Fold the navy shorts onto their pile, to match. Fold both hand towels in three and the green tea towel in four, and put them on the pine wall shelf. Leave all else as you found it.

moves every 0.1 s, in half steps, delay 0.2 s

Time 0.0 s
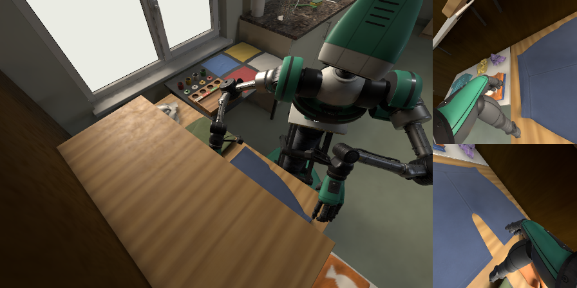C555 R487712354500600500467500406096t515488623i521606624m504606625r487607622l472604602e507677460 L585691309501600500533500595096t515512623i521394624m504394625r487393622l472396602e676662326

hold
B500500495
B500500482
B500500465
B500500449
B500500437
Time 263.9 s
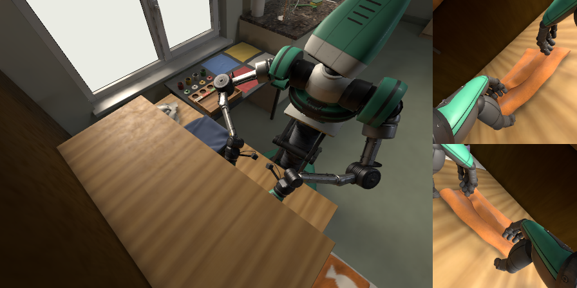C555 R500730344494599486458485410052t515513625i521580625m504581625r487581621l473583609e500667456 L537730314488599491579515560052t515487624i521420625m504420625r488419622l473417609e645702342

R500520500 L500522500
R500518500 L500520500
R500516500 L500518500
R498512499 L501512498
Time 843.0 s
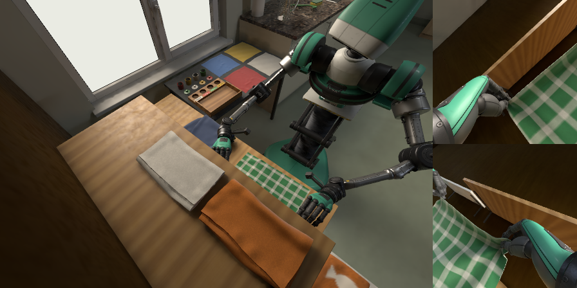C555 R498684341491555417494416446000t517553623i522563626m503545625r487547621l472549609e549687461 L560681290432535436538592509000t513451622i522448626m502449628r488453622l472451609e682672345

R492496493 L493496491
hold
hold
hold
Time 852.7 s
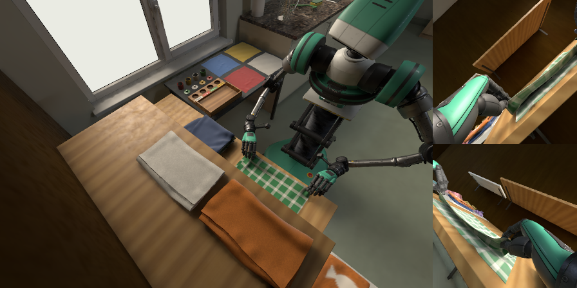C555 R534732385493566425494425435000t517552623i522563626m503545625r487547621l472549609e576710511 L600731338439555443552582523000t513451622i522448626m502449628r488453622l472451609e713680355

hold
R497494497 L497494497
R492488493 L494488493
R486482486498500499500 L488480487
R481476482 L483474483497500501500
R477470476497500501500 L478468479
R473466475497500501500 L477464476497500501500
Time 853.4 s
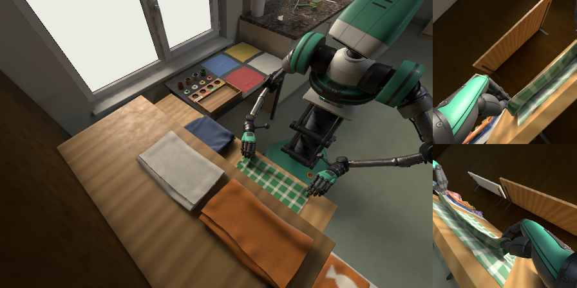C555 R532729383493565425494424435000t517552623i522563626m503545625r487547621l472549609e573709509 L598728336439554443552582523000t513451622i522448626m502449628r488453622l472451609e712679354

R474464473496500500500 L475462476499500502500
R474464473e478494475 L476460474497500503500
R474464473 L476462474
R474464473498502499500 L476464474
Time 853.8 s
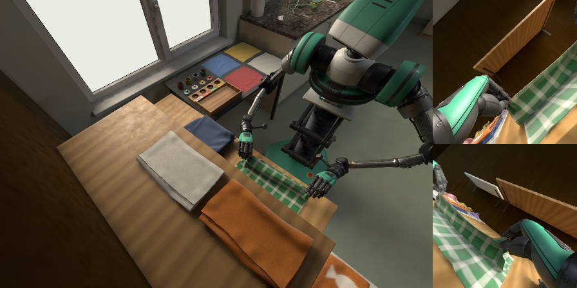C555 R527723378493564423494423437000t517552623i522563626m503545625r487547621l472549609e568707505 L593721331438553442551583522000t513451622i522448626m502449628r488453622l472451609e710678353

R476462474496502499500 L476464474499500502500e485488488
R478462475 L476462472
R478462475497500501500 L477462470497500501500
R478460475 L475464469497500501500
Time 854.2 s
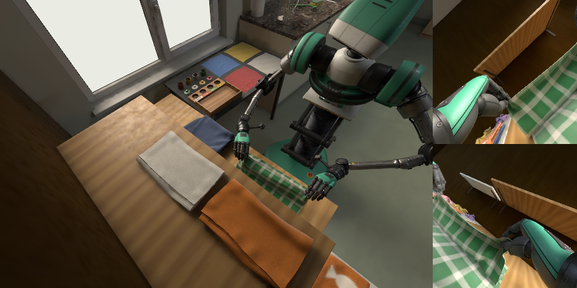C555 R522715372492562422493422438000t517552623i522563626m503545625r487547621l472549609e562705500 L588714325437551441549584521000t513451622i522448626m502449628r488453622l472451609e708676351

R479460475 L474464471
R479462475497500501500 L476464472499500502500
R479464475 L477464470
R480464473 L477466470499500502500
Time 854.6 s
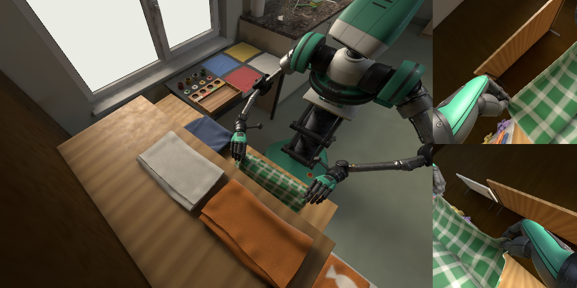C555 R517707367492562422494421439000t517552623i522563626m503545625r487547621l472549609e556701495 L583706319437550441549585519000t513451622i522448626m502449628r488453622l472451609e705675349

R478464473498500499500 L476466467
R476468472 L473468469497500501500
R476470472498500499500 L474468467
R476470472497500501500 L474468467e476490491
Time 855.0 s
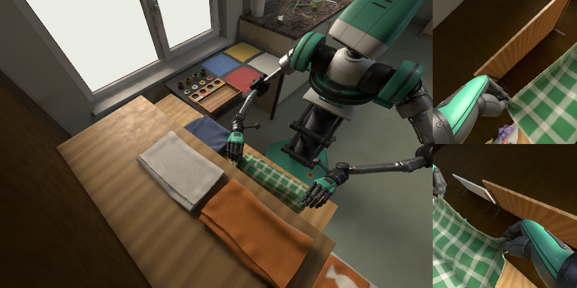C555 R513700362492560421494420440000t517552623i522563626m503545625r487547621l472549609e552698489 L578699313436549440548586519000t513451622i522448626m502449628r488453622l472451609e701674348

R476470472 L474468467499500502500e474488490
R475470469 L474472467
R475472469 L473472469
R473474469 L472470466
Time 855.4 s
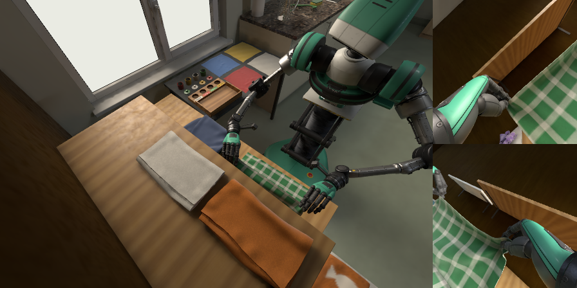C555 R508694355492560420494420441000t517552623i522563626m503545625r487547621l472549609e550694481 L572693305436548440547586518000t513451622i522448626m502449628r488453622l472451609e696672346

R473474469 L472472466
R473476469498500499500 L473474464497500501500
R476478472 L475478469
R479482475 L478480473
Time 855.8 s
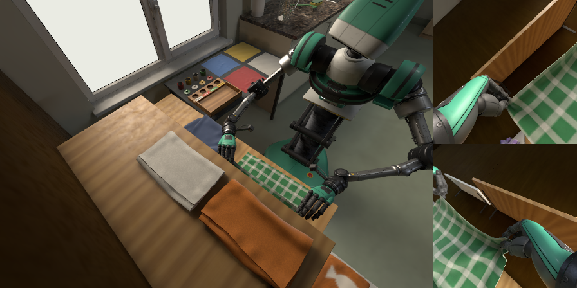C555 R503689349492559420494420441000t517552623i522563626m503545625r487547621l472549609e548690472 L566688298436548440547586518000t513451622i522448626m502449628r488453622l472451609e690672345

R484486481499502502500 L484484479
R490490488 L489488485
hold
R498496499 L499496497
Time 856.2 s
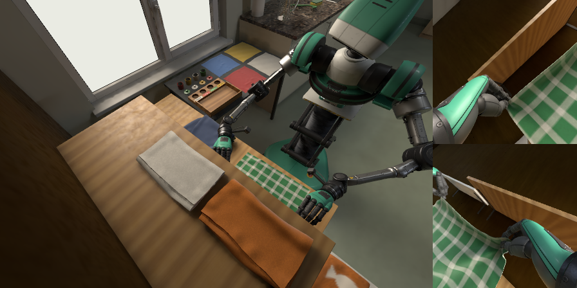C555 R499686344492559420494419441000t517552623i522563626m503545625r487547621l472549609e548687466 L562685293436547440547587517000t513451622i522448626m502449628r488453622l472451609e686671345

hold
hold
hold
hold
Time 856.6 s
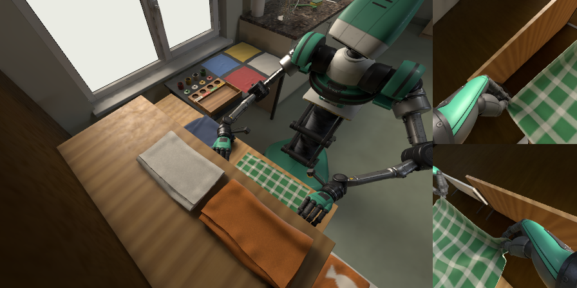C555 R498686344492559420494419441000t517552623i522563626m503545625r487547621l472549609e548687466 L561684292436547440547587517000t513451622i522448626m502449628r488453622l472451609e686671345

hold
R503500503 L503500503
R506502507 L505502508e507494498
R510502512 L510504512e511494498
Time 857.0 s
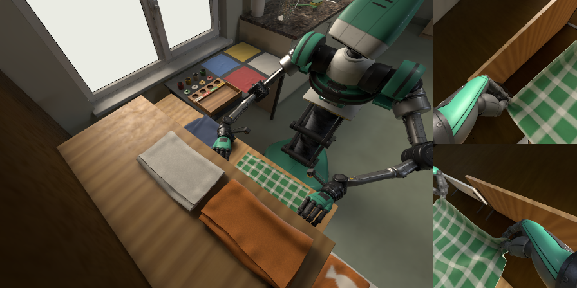C555 R499686344492559420494419442000t517552623i522563626m503545625r487547621l472549609e548687466 L562684292436547440547587517000t513451622i522448626m502449628r488453622l472451609e686671345

R513502516 L513506516
R516506521e504518523 L518510522
R518508522 L519510524
R518510522 L519510524
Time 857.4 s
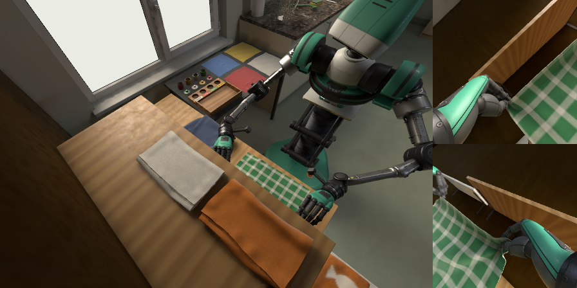C555 R501686346491559420494419441000t517552623i522563626m503545625r487547621l472549609e548689470 L564685295436547440547587517000t513451622i522448626m502449628r488453622l472451609e689671344

R518508522 L518510522
R518510520 L518512522500498500500
R518510520 L518512522
R516512519 L517514523
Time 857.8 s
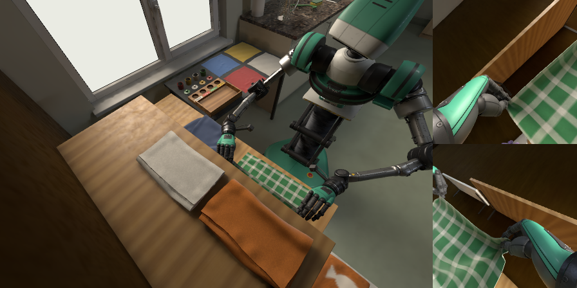C555 R504688350491559420494419442000t517552623i522563626m503545625r487547621l472549609e549692476 L567687300436547439547587517000t513451622i522448626m502449628r488453622l472451609e693672345

R518512520 L518514522
R516510519 L518514522
R516512519 L518514522
R514514520501498498500 L518514522
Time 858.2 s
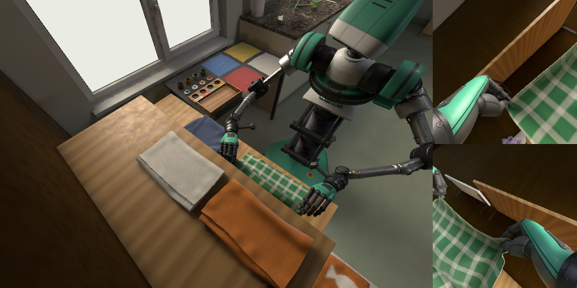C555 R508691355491559419494419442000t517552623i522563626m503545625r487547621l472549609e549694482 L571691305436547439547587518000t513451622i522448626m502449628r488453622l472451609e697673346

R515514518 L516516521e513498500
R513514518 L516516521
R513516518502500501500 L514516520
R513516518 L516518521
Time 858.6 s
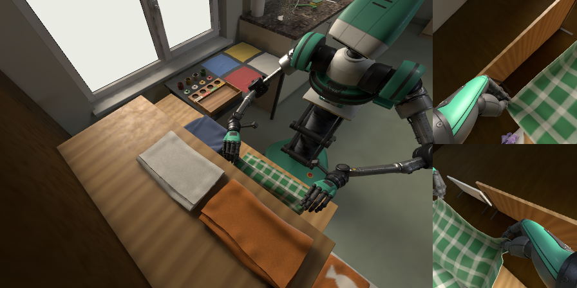C555 R510694358492559420494419441000t517552623i522563626m503545625r487547621l472549609e551696486 L574693309436547439546587518000t513451622i522448626m502449628r488453622l472451609e700673347

R513518516 L516520521
R513518516 L516520521
R513520518 L515520518
R513520518 L515520518503500499500
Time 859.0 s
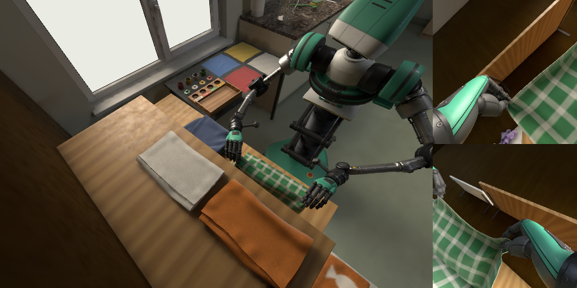C555 R513697362492559420494420441000t517552623i522563626m503545625r487547621l472549609e552698490 L578697313436547439546587518000t513451622i522448626m502449628r488453622l472451609e702674348

R513522516 L515520518
R511520515 L513516518
R510518512 L511516515
R507514509 L508512512
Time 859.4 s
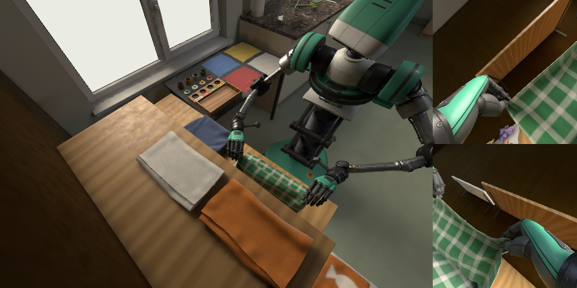C555 R515702365492560420494420441000t517552623i522563626m503545625r487547621l472549609e555700494 L581701317436548440547586519000t513451622i522448626m502449628r488453622l472451609e704675349

R506510507 L506508507
L503504503
hold
hold
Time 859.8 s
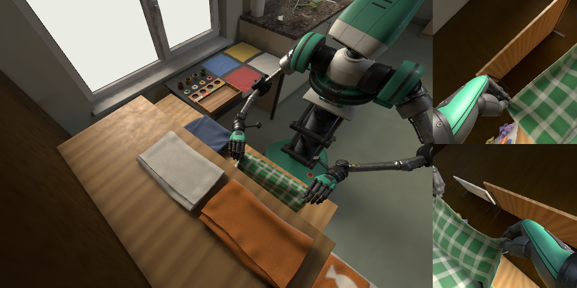C555 R517705367492560420494420441000t517552623i522563626m503545625r487547621l472549609e557702495 L582703319436548440547586519000t513451622i522448626m502449628r488453622l472451609e705675349

R500500500
hold
hold
hold
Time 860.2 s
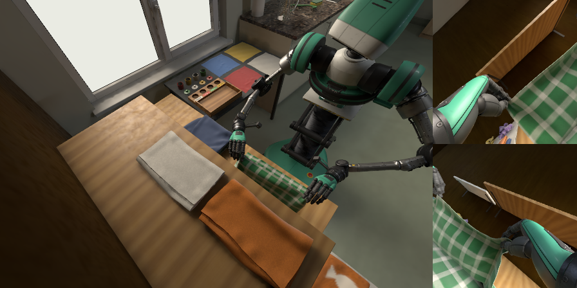C555 R517705367492559420494420441000t517552623i522563626m503545625r487547621l472549609e557702495 L582704319436548440547586519000t513451622i522448626m502449628r488453622l472451609e705675349

R501502503503500499500 L501502503501500498500
R502506505 L504506506
R505512508 L507510509
R509516510 L510512514
R512520513502500501500 L513516518503500499500
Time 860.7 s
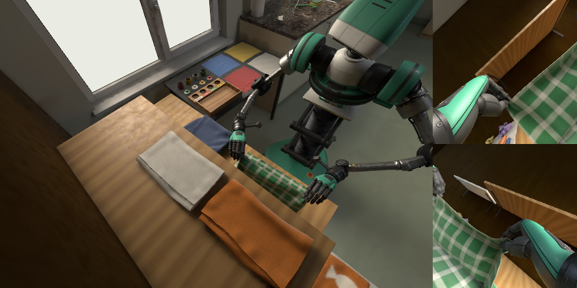C555 R517706367492560421494420440000t517552623i522563626m503545625r487547621l472549609e557702496 L583704320437548440548586519000t513451622i522448626m502449628r488453622l472451609e706676349

R511522515 L515520518
R511524517502500501500 L515522518
R511524515503500499500 L513520518501500498500
R512524513503500499500 L513520518e506496502
